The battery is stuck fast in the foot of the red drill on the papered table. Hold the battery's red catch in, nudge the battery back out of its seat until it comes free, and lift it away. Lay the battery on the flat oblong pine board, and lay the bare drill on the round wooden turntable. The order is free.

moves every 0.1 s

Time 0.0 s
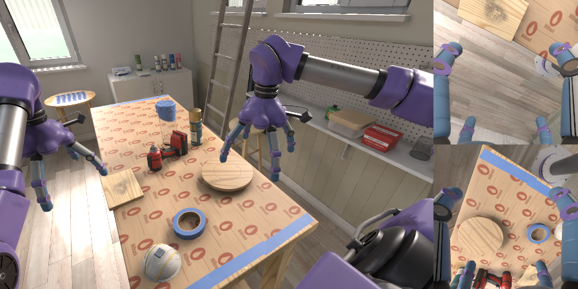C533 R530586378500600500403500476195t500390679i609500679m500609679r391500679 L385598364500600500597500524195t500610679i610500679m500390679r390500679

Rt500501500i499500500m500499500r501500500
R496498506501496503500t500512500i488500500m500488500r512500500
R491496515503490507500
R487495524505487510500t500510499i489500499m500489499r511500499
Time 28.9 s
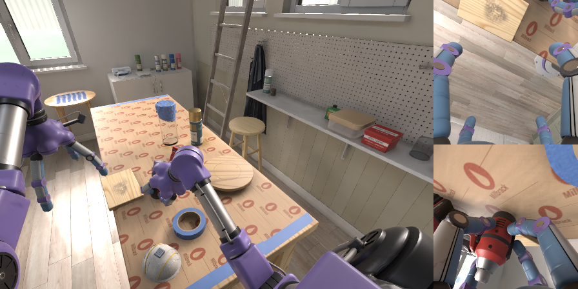C533 R443638392448576539421475444047t500462678i521497674m501529677r443500678 L385598364500600500597500524195t500610679i610500679m500390679r390500679

R500501496t500526487i488501494m487472483
hold
Ri490502494m487471482r539497485
hold
Rt500526486i491503495m486471482r539496485
R500500499t500520490i494502497m494477487r530497490
Rt500507497i498501499m496492496r511499498
Rt500499500i501500500m500501500r499500500
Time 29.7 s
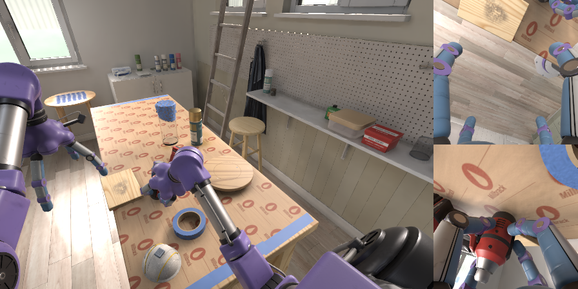C533 R443638391448576539421476443048t500462678i520497674m501529677r442500678 L385598364500600500597500524195t500610679i610500679m500390679r390500679

Rt500497500i504500500m500503500r498500500
Rt500495500i506499501m500505500r496500500
Rt500482501i531501504m499527501r485500500
Rt500472501i541502505m499537502r470500500
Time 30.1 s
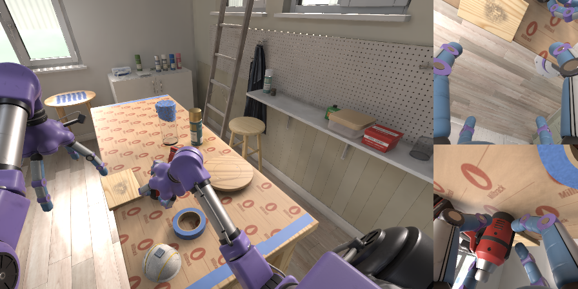C533 R443638391449576539421475444077t500448679i538498677m500545678r429500679 L385598364500600500597500524195t500610679i610500679m500390679r390500679

Ri538502503r469499498
Ri523502501m500517500r477499497
Rr499500500
Rm500503500r512500501
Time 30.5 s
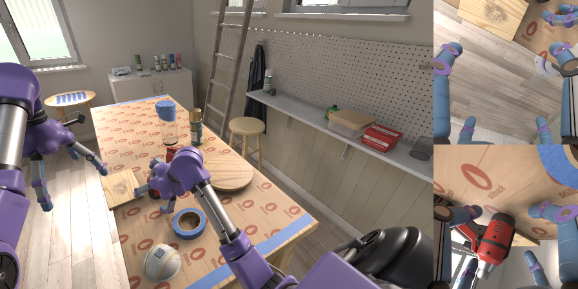C533 R443638391449576539421475444118t500431679i568500679m500569679r406500678 L385598364500600500597500524195t500610679i610500679m500390679r390500679

Ri502500500r517500502
Rr515500501
Rr512500500
Rr511500500
Rt500497500i504500500m500503500r507500500
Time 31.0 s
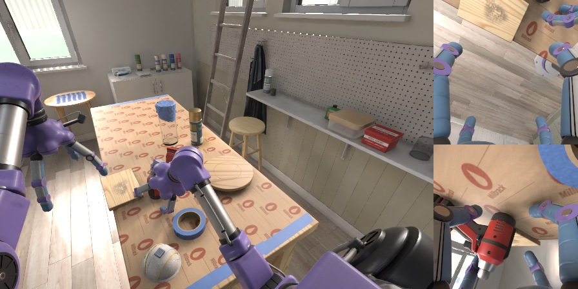C533 R443638391448576539421475444119t500431679i569500679m500570679r422500679 L385598364500600500597500524195t500610679i610500679m500390679r390500679

R497500501r507500500
R494500502t500497500i503500500r507500500
R492497503r507501500
R492493503r506501500
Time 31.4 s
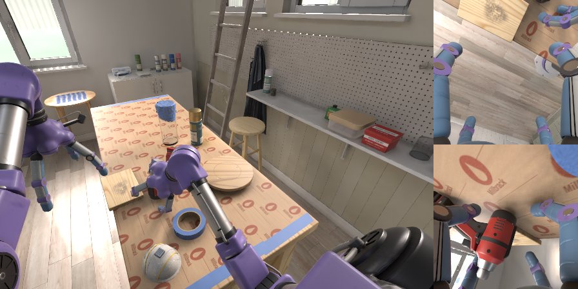C533 R441637392449576539421475444125t500427679i572500679m500572679r429500679 L385598364500600500597500524195t500610679i610500679m500390679r390500679

R494486504
R496481505r499500500
R499477505r497500500
R501473505
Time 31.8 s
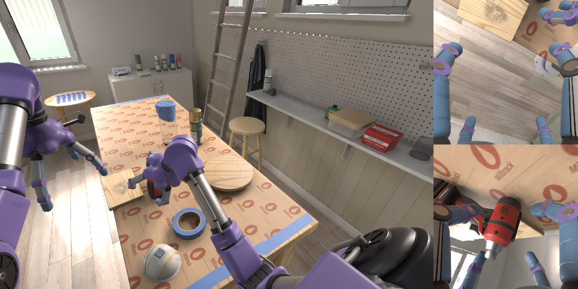C533 R439628394448576539421475444125t500427679i573500679m500572679r429500679 L385598364500600500597500524195t500610679i610500679m500390679r390500679

R503468506r498500500
R505467507500499499500t500506500i494500500m500494500r506500500
R506473507503495497500t500512500i488500500m500488500r512500500
R507480507506490494500t500512500i488500500m500488500r512500500
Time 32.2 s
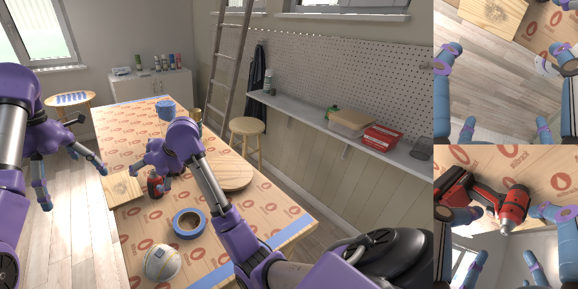C533 R442616397449577539423480439109t500436679i565500679m500565679r436500679 L385598364500600500597500524195t500610679i610500679m500390679r390500679

R507484508508487493500t500512500i488500500m500488500r512500500
R506485509508487492500t500512500i488500500m500488500r512500500
R506485510508487492500t500512500i488500500m500488500r512500500
R507487511508487493500t500512500i488500500m500487500r513500500
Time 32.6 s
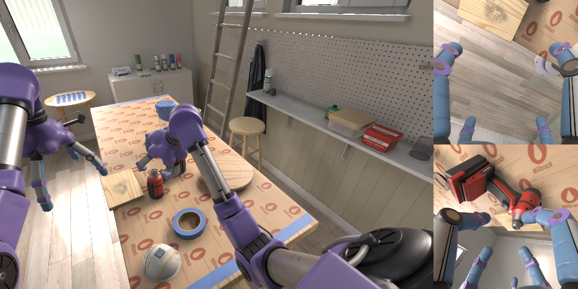C533 R444610401450578539435496424080t500451679i551500679m500550679r450500679 L385598364500600500597500524195t500610679i610500679m500390679r390500679

R508489513508487493500t500512500i488500500m500487500r513500500
R507491514508487493500t500512500i488500500m500487500r513500500
R506493516508487493500t500512500i487500500m500487500r513500500
R507496516508488492500t500512500i487500500m500487500r513500500
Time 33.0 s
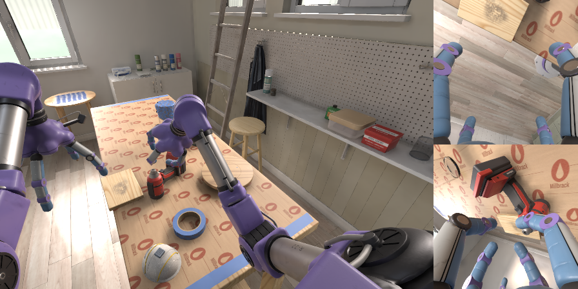C533 R447606407451578538452512413049t500466679i536500679m500535679r466500679 L385598364500600500597500524195t500610679i610500679m500390679r390500679

R507496517508488493500t500512500i487500500m500487500r513500500
R507497517509487493500t500513499i487500499m500486499r514500499
R507498518509487493500t500506499i488500499m500493499r507500499
R506499517508487493500t500505500i494500499m500493499r506500499
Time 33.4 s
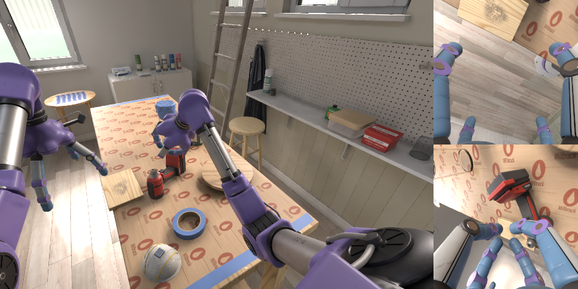C533 R450605414452579539471527408023t500479678i521500679m500522679r479500679 L385598364500600500597500524195t500610679i610500679m500390679r390500679

R506500517508488493500t500501501m500499500r501500500
R507500517508488493500t500506497i492500495m500490495r510500495
R506500517508488493500t500502500i498500500m500498500r502500500
R506502516507490494500t500506497i492500497m500491496r509500496
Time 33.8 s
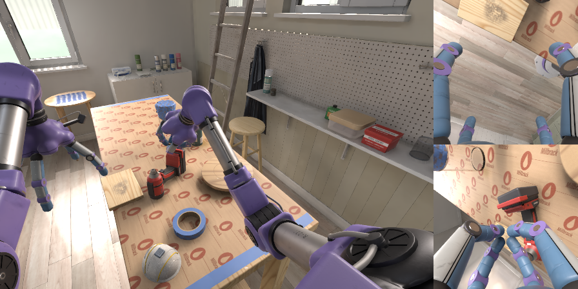C533 R453606422454580539492540409014t500483678i517500677m500516677r484500677 L385598364500600500597500524195t500610679i610500679m500390679r390500679

R504505512504494497500t500510495i486500493m500486492r514500492
R503506507502498499500t500498501i503500502m500503502r497500502
R501506503i506500504
R500505501
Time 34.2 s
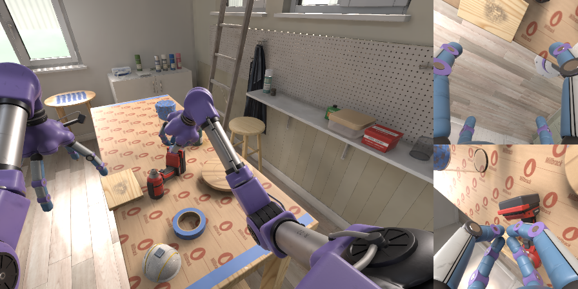C533 R454608424454580539496542409014t500483678i517500678m500517678r483500678 L385598364500600500597500524195t500610679i610500679m500390679r390500679

R500503500
hold
hold
R498505502
R495510504500499500500
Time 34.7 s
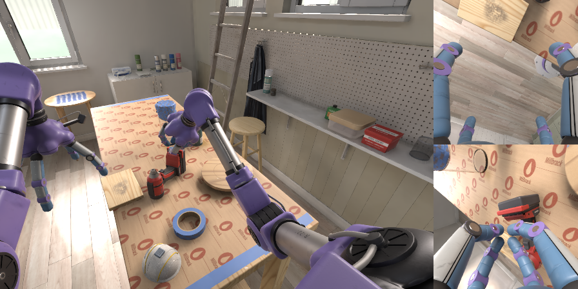C533 R454609425454579539495542409017t500482679i518500679m500518679r482500679 L385598364500600500597500524195t500610679i610500679m500390679r390500679

R493514505500498500500
R493515506
R495514504500499500500
R498511502
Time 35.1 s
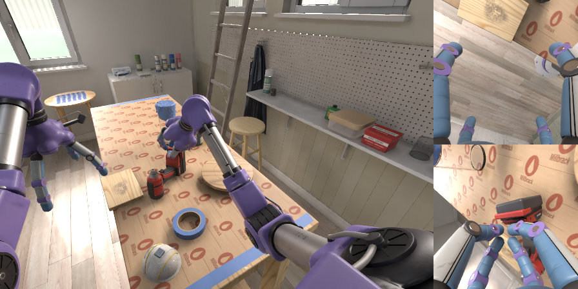C533 R451615427453580538497542409017t500482679i518500679m500518679r482500679 L385598364500600500597500524195t500610679i610500679m500390679r390500679

R500507500
R500505500
R500504500
R500505500
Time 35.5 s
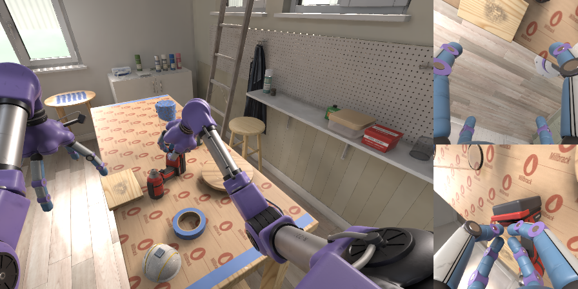C533 R451618427453580538497542409017t500482679i518500679m500518679r482500679 L385598364500600500597500524195t500610679i610500679m500390679r390500679

R501506500
R501507500
R502507501
R502508502
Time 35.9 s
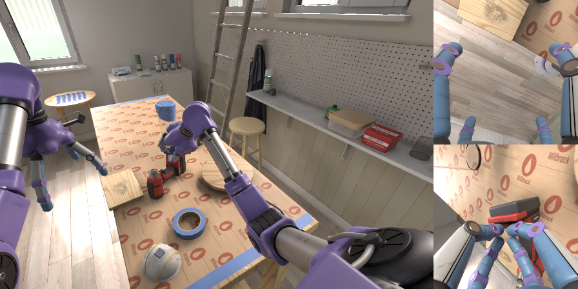C533 R451620427453579538497542409017t500482679i515499678m500518679r482500679 L385598364500600500597500524195t500610679i610500679m500390679r390500679

R502509502i504501501
R502510502499501501500i507501503
R502511503498503501500i510502505
R501512503498504501500i512502507
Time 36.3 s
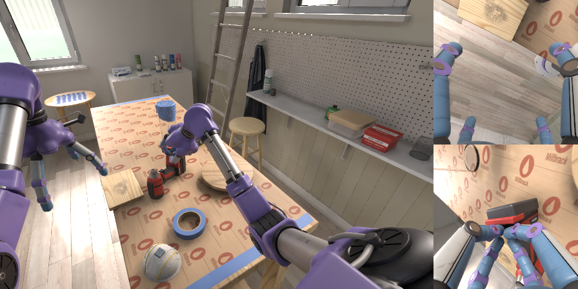C533 R452622428453579539495542409015t500483678i509498673m500518679r482500679 L385598364500600500597500524195t500610679i610500679m500390679r390500679

R501512503498502501500i516503508
Rt500497502i518503509
Ri520504510
Ri522504510
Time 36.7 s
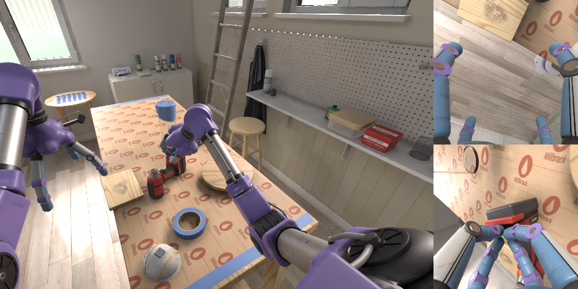C533 R452622428453579539493541409015t500483678i509498674m500518679r482500679 L385598364500600500597500524195t500610679i610500679m500390679r390500679

R501512503498501500500t500494502i526505510m500502500r498500500
R500513503496505502500i529505511
R500514504493509505500t500491502i533505511m500503500r497500500
R501515505492511506500t500491503i535506512
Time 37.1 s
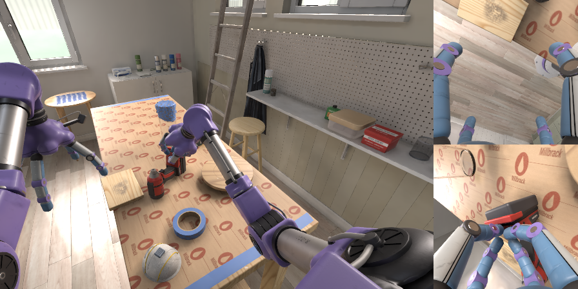C533 R452622428453579539484536408020t500481677i510498673m500520679r480500679 L385598364500600500597500524195t500610679i610500679m500390679r390500679

R501516507492511505500t500491503i537506512r498500500
R502516506494507503500i539505513
Rt500490504i540504513
Ri542503514
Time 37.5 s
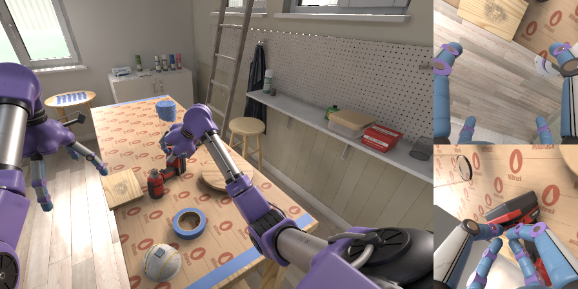C533 R451621428452579539475531408021t500481677i513503673m500521679r478500679 L385598364500600500597500524195t500610679i610500679m500390679r390500679

Rt500489505i544502514
R503516505t500487505i547501514m500502500r498500500
R501511504500498497500t500487505i550500514
R500506502502495496500t500487505i551499514
R499500502502495497500t500489504i549497512
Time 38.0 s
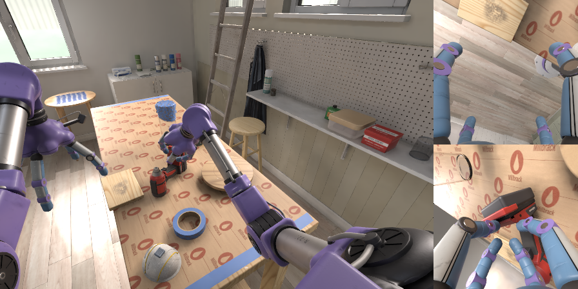C533 R451622428453579539479533408035t500469681i544507685m500523679r477500679 L385598364500600500597500524195t500610679i610500679m500390679r390500679

R497491499501497499500t500498501i520496502
R496485498t500500501i475497495
R497483498500499500500t500506498i463498492 L500500500
R497484498t500508497i466498492
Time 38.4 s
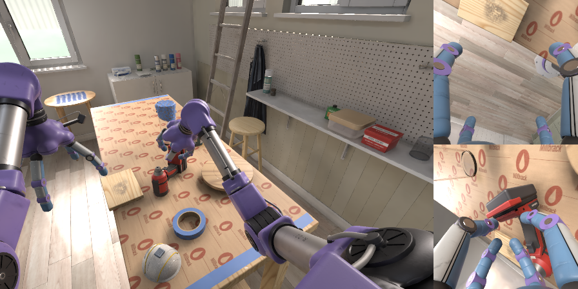C533 R450618427453579539482534408036t500468682i550502686m500523679r476500679 L385598364500600500597500524195t500610679i610500679m500390679r390500679

R496485498500500499500t500512497i483499494m500495500r505500500 L500500500
R498491498501504495500
R498494499502508490500t500507499m500495500r505500500
R498497499503509488500t500503498i494500498m500495498r504500498
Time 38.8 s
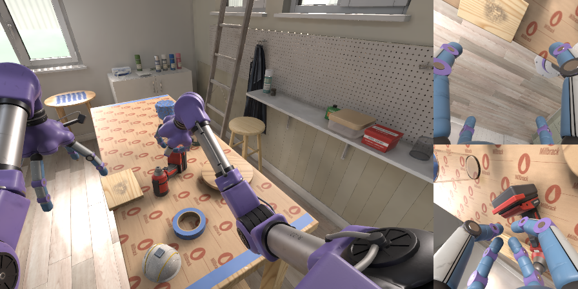C533 R449613427461582542480537409018t500481679i527500679m500519679r481500679 L385598364500600500597500524195t500610679i610500679m500390679r390500679

R498498499503509487500t500510494i481500492m500485491r515500491
R498500500503510487500t500501500i496500500m500499500r501500500
R497501500503510486500i499500502
R498502499503510486500i502500504
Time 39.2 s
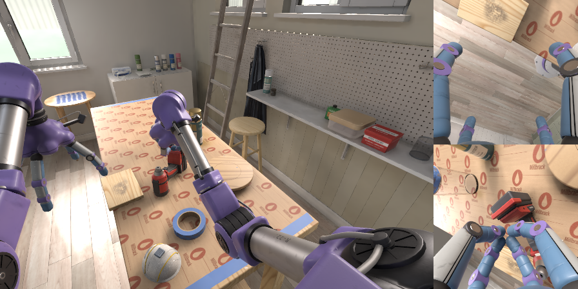C533 R449612427482585549475545414010t500484678i519500677m500514677r485500677 L385598364500600500597500524195t500610679i610500679m500390679r390500679

R498503499504510487500i500500501m500502501r498500501
R498504499504510487500t500507496i489500494m500488494r512500494
R498506499503510487500t500500501i498500500m500501500r500500501
R498507500503510487500
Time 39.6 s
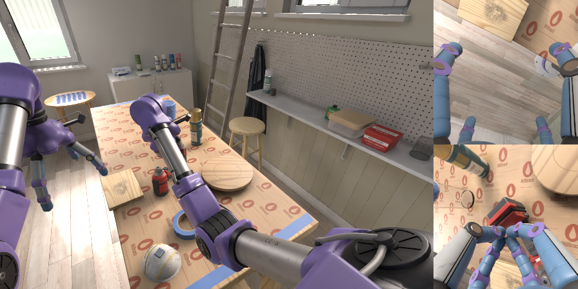C533 R450614427505584554473553420005t500487677i514500676m500512676r488500677 L385598364500600500597500524195t500610679i610500679m500390679r390500679

R498506500504509488500
R498504499503506492500
Rr499500500
R500501500500500499500
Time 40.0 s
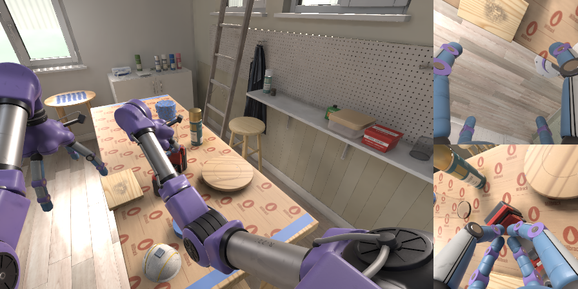C533 R449616427520581556472559424013t500484679i517500679m500517678r484500679 L385598364500600500597500524195t500610679i610500679m500390679r390500679

R500501500
R500501501
R501503504500498500500
R502506507500496500500
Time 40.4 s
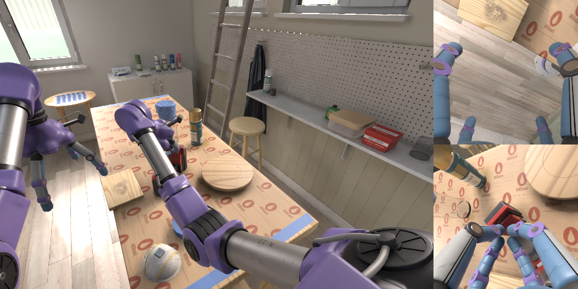C533 R449616428519581556474559424014t500484679i517500679m500517678r483500679 L385598364500600500597500524195t500610679i610500679m500390679r390500679

R503507507500495500500
R502507507500495500500
R501505505500496500500
R501504504
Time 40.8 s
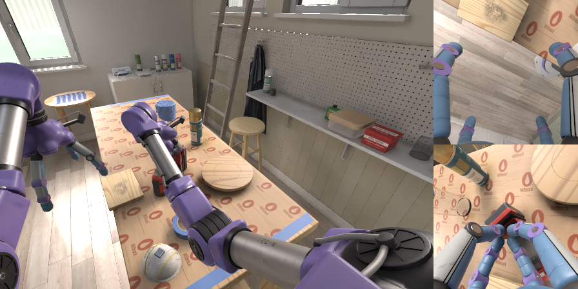C533 R450619430516581557479559422014t500484679i517500679m500517678r483500679 L385598364500600500597500524195t500610679i610500679m500390679r390500679

R501503504
R501504504
R501503504
R501502504
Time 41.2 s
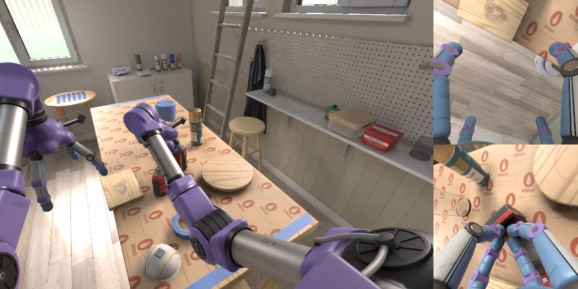C533 R451620432516581557479559422014t500484679i517500679m500517678r483500679 L385598364500600500597500524195t500610679i610500679m500390679r390500679

R501501503
R501502503
R501503502
R501505502t500497501
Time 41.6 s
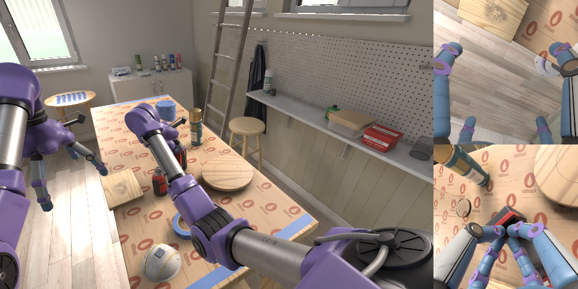C533 R451621433516581557479559422012t500486678i517500679m500517678r483500679 L385598364500600500597500524195t500610679i610500679m500390679r390500679

R501508502
R501510502t500496501
R501512502
R501513503
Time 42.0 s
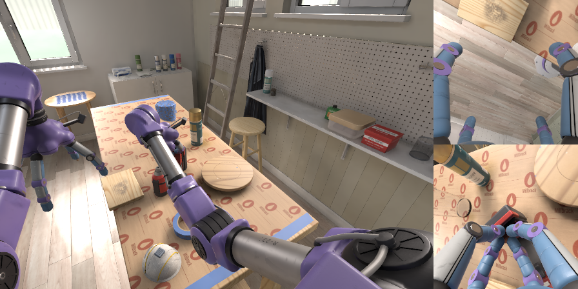C533 R451621433515580558479560423013t500484678i515499678m500517678r485498678 L385598364500600500597500524195t500610679i610500679m500390679r390500679

R502513503t500496502i502501502
R502512503499499500500i503502502r497503502
Ri504503503
Ri505503503r496504503
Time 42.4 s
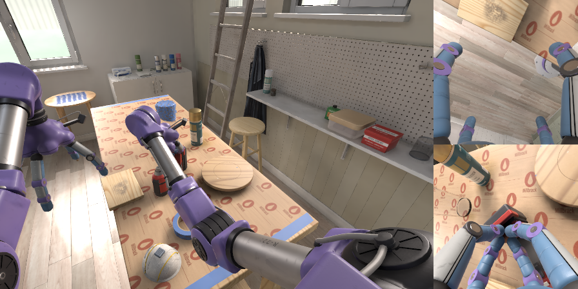C533 R451622433515580558479560423014t500483678i513498677m500517678r486498677 L385598364500600500597500524195t500610679i610500679m500390679r390500679

Rt500495502i508504504m500502501r493505503
R502511504t500494502i509504504r492505503
R502512505t500492501i513505504m500504500r489505503
Rt500492502i514505505r488505504
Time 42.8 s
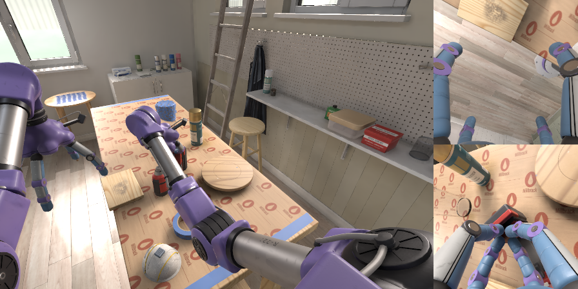C533 R451622434515580558479560423018t500481678i514498676m500519679r485499676 L385598364500600500597500524195t500610679i610500679m500390679r390500679

R502512505498500500500t500490502i517505505m500504500r485505504
Rt500490502i518505506r484504505
R502509504498500500500t500493502i517504506r486503505
R502507503r493500503
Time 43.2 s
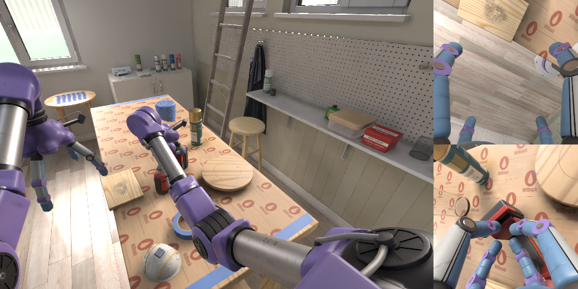C533 R451624434515581557479559422029t500473679i522501677m500522679r472504680 L385598364500600500597500524195t500610679i610500679m500390679r390500679

Rr498498501
R502505503499500500500t500499501r506497498
Rt500500501i510501505r508497498
Rt500500501i510500505
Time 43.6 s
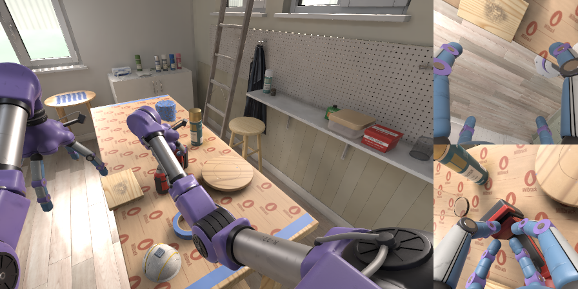C533 R451624434515581556479558421029t500474680i525503679m500523679r472501681 L385598364500600500597500524195t500610679i610500679m500390679r390500679

R502505502t500501500i509499504r506499498
R502502500i508499504r506499497
R502498499t500502499r507499497
R501493497t500502500i507498504r507499497
R500489496t500496499i511498502m500507500r499499498
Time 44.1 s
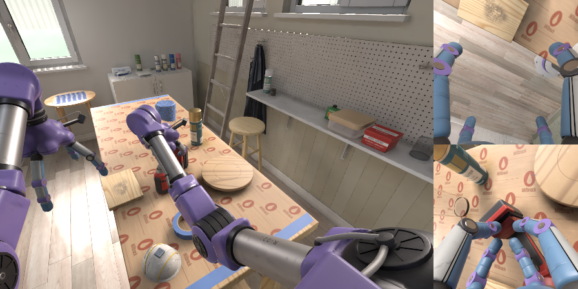C533 R451622433515582556479558421028t500475680i531502682m500523679r478500678 L385598364500600500597500524195t500610679i610500679m500390679r390500679

R499487497t500491499i508498498m500511500r489500500
R499487498499499500500i502499496r488500501
R499491500497493498500t500495500i498500497
R498495501495486496500
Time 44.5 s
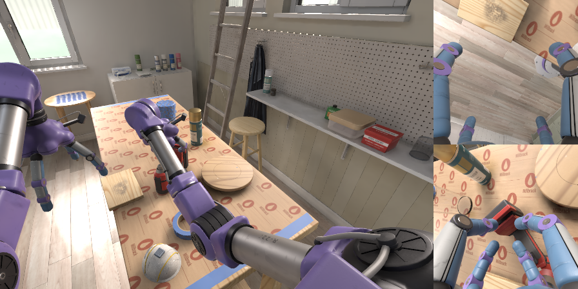C533 R450618432513582555483557419046t500467679i536500679m500533679r468500679 L385598364500600500597500524195t500610679i610500679m500390679r390500679

R498499501494482495500
R497499501494481495500
R497499501494481495500
R498498502494481495500
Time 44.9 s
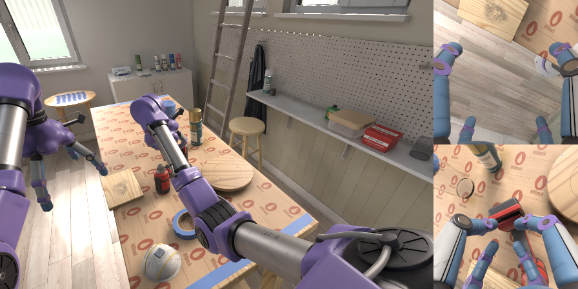C533 R449617432505586550510550414048t500466679i534500679m500534679r467500679 L385598364500600500597500524195t500610679i610500679m500390679r390500679

R498498502494482495500
R497499501494483495500
R498500500496489497500
hold
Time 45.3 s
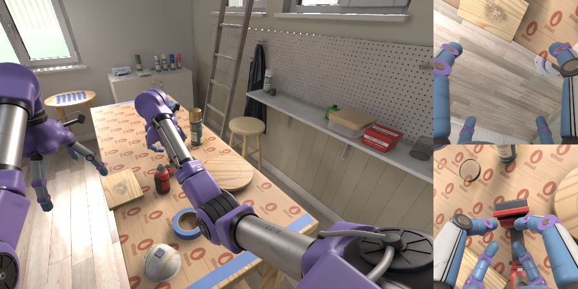C533 R448617433501590544533542415048t500466679i534500679m500534679r467500679 L385598364500600500597500524195t500610679i610500679m500390679r390500679

R500500500
hold
hold
R502504501500501500500
R503508502500502500500
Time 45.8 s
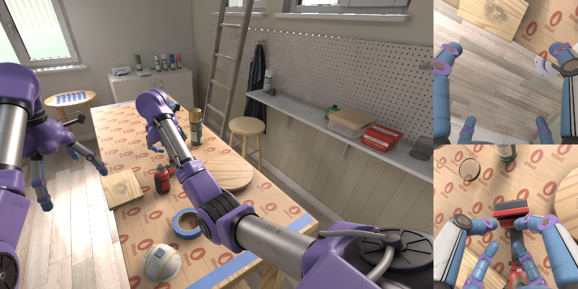C533 R448617433500590544533542415048t500466679i534500679m500534679r467500679 L385598364500600500597500524195t500610679i610500679m500390679r390500679

R503510502
R501508502
R501506501
R500505501
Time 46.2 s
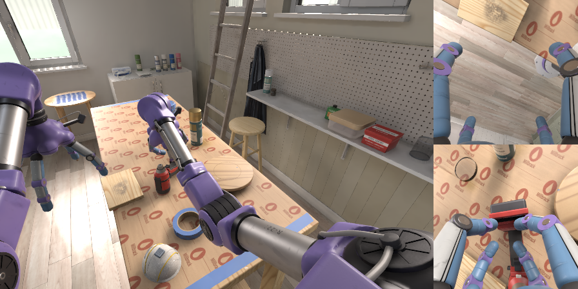C533 R449621434501590544532541415048t500466679i534500679m500534679r467500679 L385598364500600500597500524195t500610679i610500679m500390679r390500679

R501505501500501501500
R501506501500502502500
R502507501500503503500
R502509501500503503500
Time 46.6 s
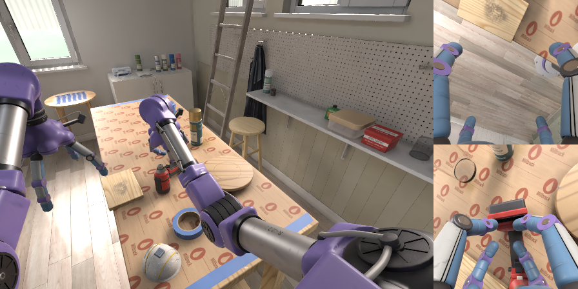C533 R449622434500589545528543414047t500467678i532499678m500534679r467500679 L385598364500600500597500524195t500610679i610500679m500390679r390500679

R502510502500503503500
R502511503499503503500i503502502
R502511503t500498501i505503503
R502510502499501501500i507503504
